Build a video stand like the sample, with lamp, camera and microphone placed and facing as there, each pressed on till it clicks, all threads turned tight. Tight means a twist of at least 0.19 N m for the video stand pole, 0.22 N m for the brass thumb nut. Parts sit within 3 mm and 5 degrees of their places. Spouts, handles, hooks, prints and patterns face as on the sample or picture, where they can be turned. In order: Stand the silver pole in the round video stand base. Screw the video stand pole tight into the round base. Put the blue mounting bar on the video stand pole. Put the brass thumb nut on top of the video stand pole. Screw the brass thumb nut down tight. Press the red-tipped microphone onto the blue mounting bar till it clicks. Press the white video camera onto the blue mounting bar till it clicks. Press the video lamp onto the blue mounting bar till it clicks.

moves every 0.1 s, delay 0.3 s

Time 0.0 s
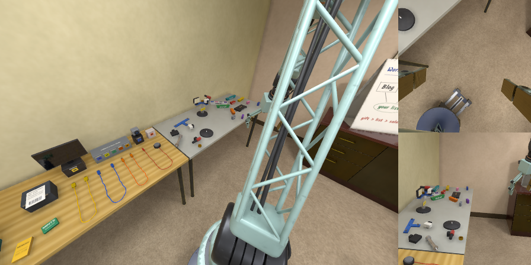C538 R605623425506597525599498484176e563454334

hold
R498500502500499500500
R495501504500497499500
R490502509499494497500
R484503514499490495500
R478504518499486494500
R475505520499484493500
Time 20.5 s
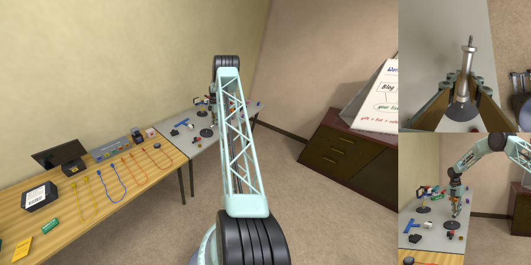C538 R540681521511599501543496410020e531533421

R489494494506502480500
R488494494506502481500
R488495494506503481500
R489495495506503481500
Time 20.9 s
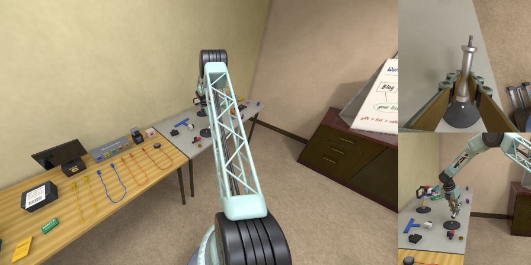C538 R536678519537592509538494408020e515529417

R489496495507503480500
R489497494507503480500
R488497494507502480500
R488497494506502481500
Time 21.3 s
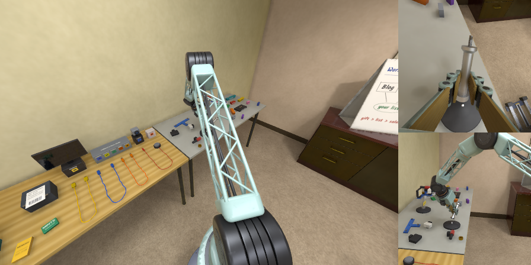C538 R531676516560579516533494406020e500531416

R488497494507503481500
R488499494507503480500
R488500494507503480500
R488500494507503480500
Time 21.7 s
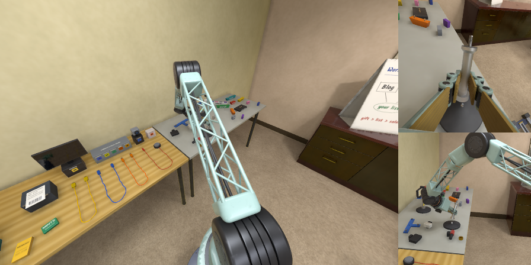C538 R526674514578559520528495404020e486541417

R489500494506502482500
R491501495505501484500
R494501496504501489500
R496502498503501493500
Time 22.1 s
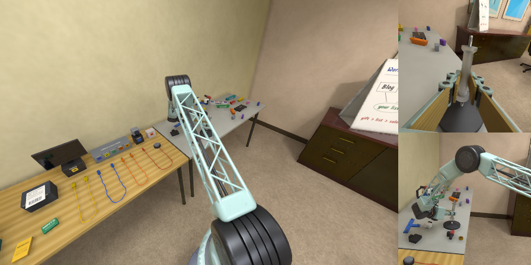C538 R521674511592534521523498403020e474558418

R499501499501501496500
hold
hold
hold
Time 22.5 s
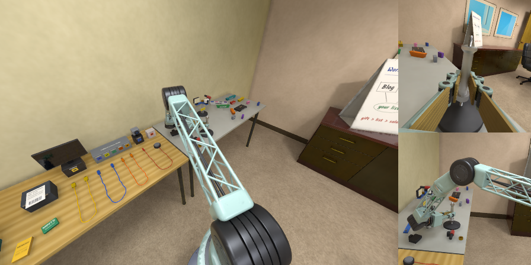C538 R518674509596518520521500402020e468571420

R500505499
R500510499
R500511500
R500508500
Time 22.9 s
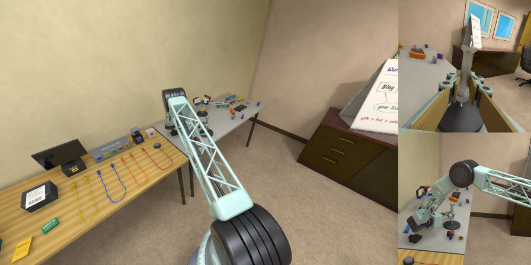C538 R518674509597516520521500402020e468573420

R500507500
R500507500
hold
hold
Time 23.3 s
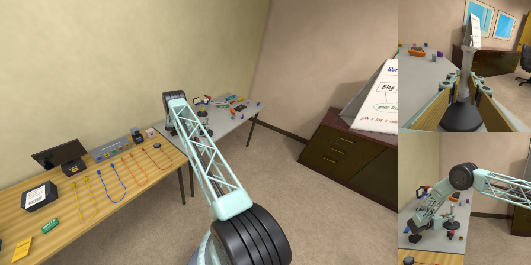C538 R518678509597516520520500402020e468576420

hold
R500501500500500500532
R500500500
hold
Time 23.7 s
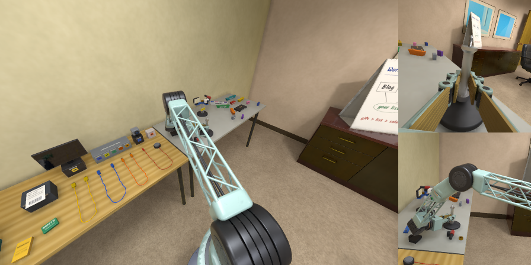C538 R519680509597516520520500402020e468577420

hold
R500499500500500502500
R500497500499500505500
R500495500498500509500
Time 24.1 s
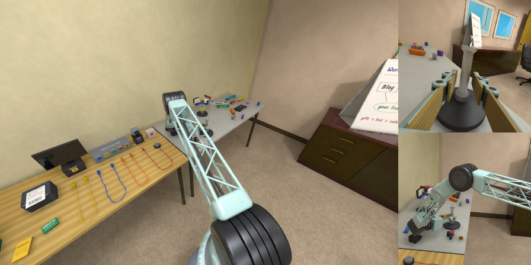C538 R519680509597516520521500402047e468577420

R500494500497500512500
R501492500497500516500
R502490500496500519500
R501489500495501520500
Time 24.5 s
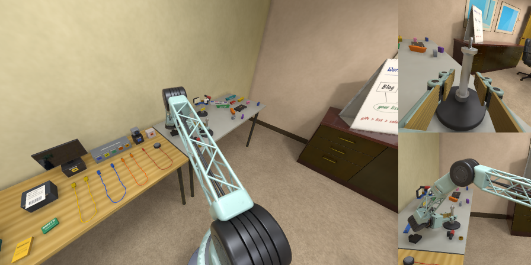C538 R518679509595525520521500402052e469571420

R500491500495501520500
R500491500496501520500
R502490500496500520500
R501490500495500521500
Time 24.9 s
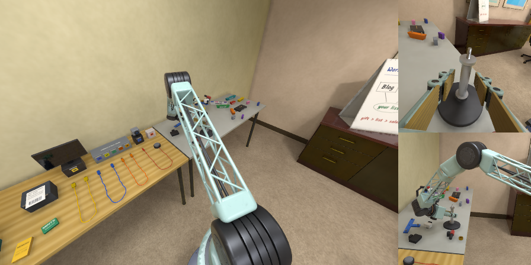C538 R519675509586548518521500402052e475552417

R501490500495501521500
R501491501496501521500
R501491500496501520500
R501490500495500520500
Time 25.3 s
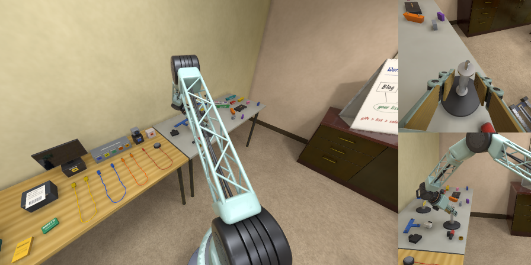C538 R519671509569571515521500402052e486534413

R501490500495500520500
R502490500496500521500
R501491500496500521500
R501491500495500520500
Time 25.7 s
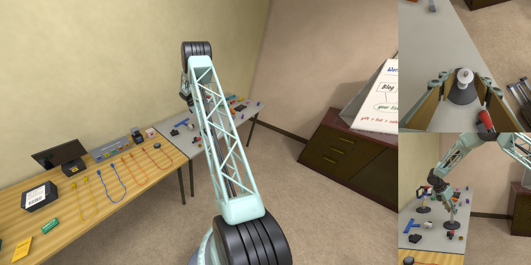C538 R519666509547588510521500402052e499521410

R501491501495500520500
R502492500496501518500
R502493500497501516500
R500496500497500512500
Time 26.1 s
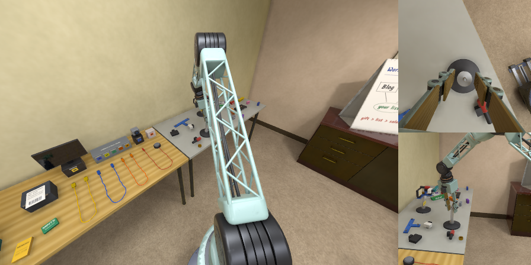C538 R519662509521598505521500402052e512514408

R501497500498499508500
hold
hold
hold
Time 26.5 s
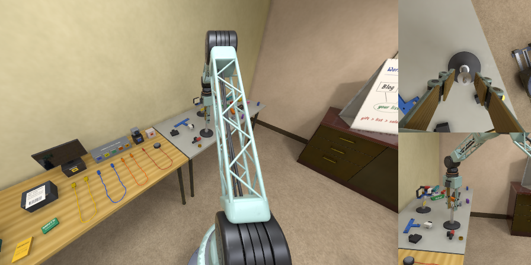C538 R520659509502600501521500402052e523512409

R500501500500501500460
R500500500500501500460
R500500500500500500460
R500500500500500500460
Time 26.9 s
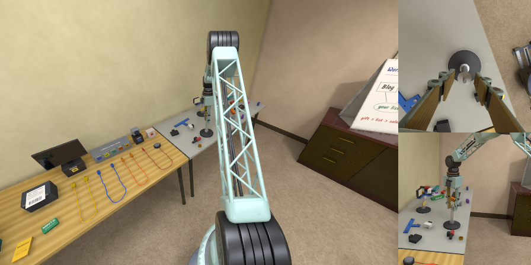C538 R520659509500600500521500402052e525513409

hold
hold
hold
hold
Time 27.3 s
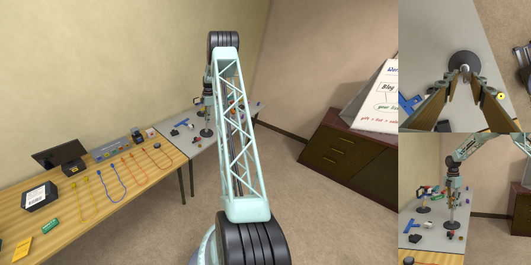C538 R520659509500600500520500402032e525513409

R500500500500516500500
R500500500500533500500
R500500500500540500500
R500500499500540500500
R500500499500540500500
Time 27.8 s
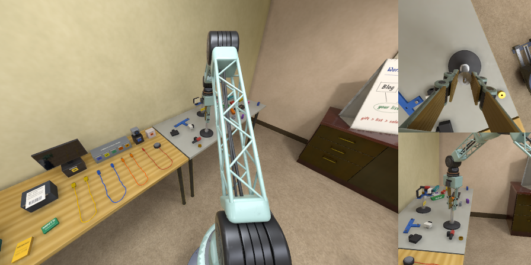C538 R520659509500600500511500401032e525513409

R500500500500541500500
R500500499500541500500
R500500499500541500500
R500500499500541500500
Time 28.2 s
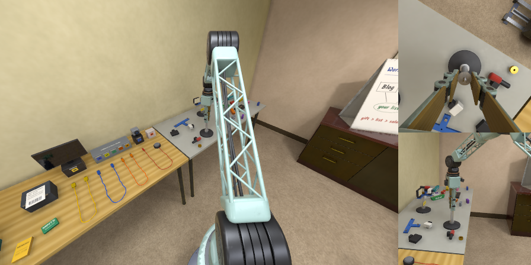C538 R520659509500600500452500412032e525513409

R500500499500541500500
R500500499500541500500
R500500499500541500500
R500500499500541500500
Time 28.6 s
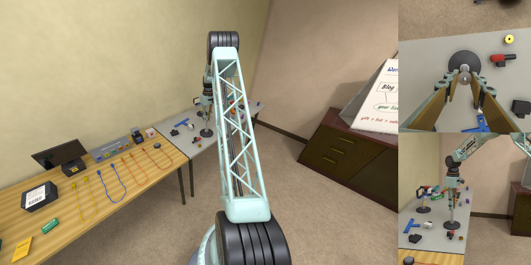C538 R520659509500600500410500457032e525513409

R500500499500541500500
R500500499500541500500
R500500499500541500500
R500500499500541500500
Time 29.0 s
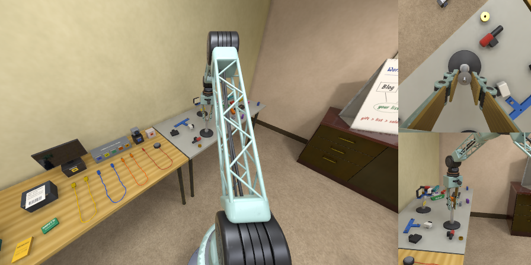C538 R520659509500600500402500518032e525513409

R500500499500541500500
R500500499500541500500
R500500499500541500500
R500500499500541500500
